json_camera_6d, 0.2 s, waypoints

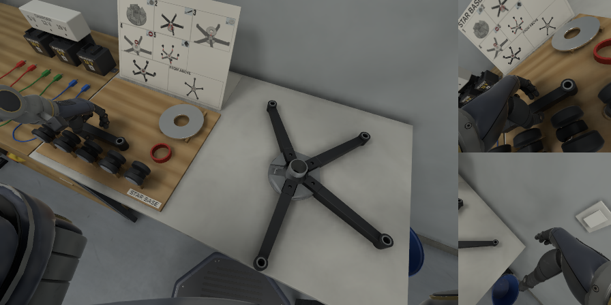R 489 -109 373, 0 53 85, 16 -84 52, 96, tips 15 -12 123, 21 106 124, 4 106 125, -13 107 122, -28 104 102. L -391 -65 664, 0 53 85, -42 77 -48, 37, tips 15 -21 124, 24 -72 125, 7 -73 125, -10 -40 66, -22 -39 59. Base. Head 9 58. Camera 574, 0 -53 -85
{"right": {"position": [0.489, -0.109, 0.373], "rotation": [-0.988, -0.130, 0.086, 0.156, -0.838, 0.523], "gripper": 0.096, "thumb": [0.015, -0.012, 0.123], "index": [0.021, 0.106, 0.124], "middle": [0.004, 0.106, 0.125], "ring": [-0.013, 0.107, 0.122], "little": [-0.028, 0.104, 0.102]}, "left": {"position": [-0.391, -0.065, 0.664], "rotation": [0.907, 0.354, -0.226, -0.420, 0.770, -0.481], "gripper": 0.037, "thumb": [0.015, -0.021, 0.124], "index": [0.024, -0.072, 0.125], "middle": [0.007, -0.073, 0.125], "ring": [-0.010, -0.040, 0.066], "little": [-0.022, -0.039, 0.059]}, "base": [0.000, 0.000, 0.000], "head": [0.158, 1.012]}

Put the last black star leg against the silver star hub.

{"right": {"position": [0.489, -0.109, 0.373], "rotation": [-0.988, -0.130, 0.086, 0.156, -0.838, 0.523], "gripper": 0.096, "thumb": [0.015, -0.012, 0.123], "index": [0.021, 0.106, 0.124], "middle": [0.004, 0.106, 0.125], "ring": [-0.013, 0.107, 0.122], "little": [-0.028, 0.104, 0.102]}, "left": {"position": [-0.391, -0.060, 0.671], "rotation": [0.907, 0.355, -0.225, -0.420, 0.770, -0.480], "gripper": 0.037, "thumb": [0.015, -0.021, 0.124], "index": [0.024, -0.072, 0.125], "middle": [0.007, -0.073, 0.125], "ring": [-0.010, -0.040, 0.065], "little": [-0.021, -0.039, 0.059]}, "base": [0.000, 0.000, 0.000], "head": [0.158, 1.012]}
